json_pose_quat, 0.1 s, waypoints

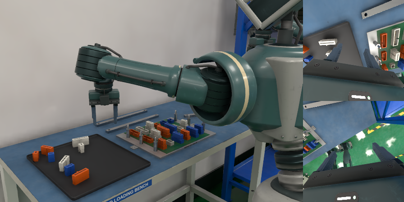R 363 -357 272, 0 0 -100, -12 -99 0, 110. L 531 307 90, 1 -1 -100, -35 -94 1, 67. Base. Camera -439 720 483, 81 -52 -29, -54 -84 1
{"right": {"position": [0.363, -0.357, 0.272], "rotation": [0.001, 0.998, -0.063, -0.002], "gripper": 0.110}, "left": {"position": [0.531, 0.307, 0.090], "rotation": [0.004, 0.984, -0.179, 0.003], "gripper": 0.067}, "base": [0.000, 0.000, 0.000]}

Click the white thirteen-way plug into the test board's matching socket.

{"right": {"position": [0.362, -0.356, 0.272]}, "left": {"position": [0.540, 0.368, 0.082], "rotation": [0.002, 0.996, -0.088, 0.003]}}
